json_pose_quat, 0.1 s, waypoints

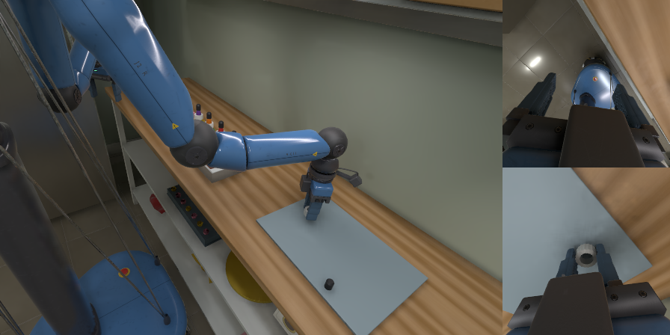R 525 -403 30, 0 0 -100, 62 78 0, 33. L 227 449 116, 2 4 -100, 66 -75 -1, 94. Base. Camera 9 -704 555, 55 61 -57, 78 -61 10
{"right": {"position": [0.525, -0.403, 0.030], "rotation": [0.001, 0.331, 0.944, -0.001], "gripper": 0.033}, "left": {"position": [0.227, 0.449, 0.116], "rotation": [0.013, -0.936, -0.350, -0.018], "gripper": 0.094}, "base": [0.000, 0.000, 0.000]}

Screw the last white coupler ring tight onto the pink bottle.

{"right": {"position": [0.519, -0.318, 0.072], "rotation": [0.000, 0.245, 0.970, 0.002], "gripper": 0.026}}
